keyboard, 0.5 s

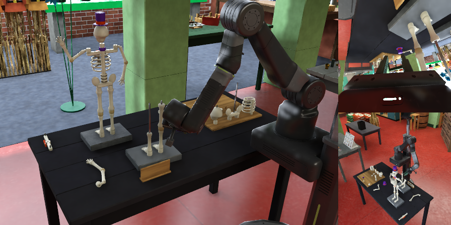R 60 646 1170, 10 68 73, -97 -10 23, 36. Base. Camera 814, 1 44 90, 100 -3 0

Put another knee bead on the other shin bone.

> d42 f3 w113 k1 e2 l2 z2
